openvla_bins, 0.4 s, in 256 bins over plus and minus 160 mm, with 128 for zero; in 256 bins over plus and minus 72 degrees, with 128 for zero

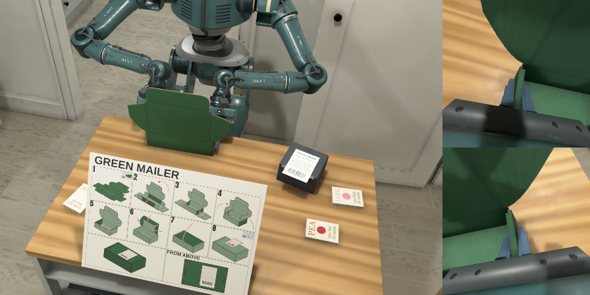R -229 -42 1444, -16 98 13, -98 -17 9, 9. L -24 -9 1416, -15 99 6, -98 -16 9, 10. Base. Camera 1895, 5 -71 -70

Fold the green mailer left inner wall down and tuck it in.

128 128 128 128 128 128 15 128 134 134 128 128 128 19 128 128 128
